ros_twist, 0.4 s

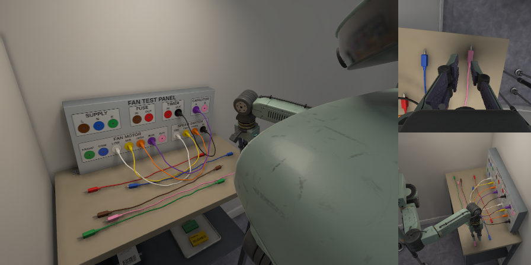R 619 -310 71, 3 -29 -96, -99 -11 0, 22. Base. Camera 122 272 529, 74 -49 -46, -52 -85 7

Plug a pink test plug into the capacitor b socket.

twist: {linear: {x: -0.020, y: -0.008, z: -0.040}, angular: {x: 0.00, y: -0.01, z: -0.15}}
gripper: {position: 0.022}
cmd_vel: {linear: {x: 0.000, y: 0.000}, angular: {z: 0.000}}
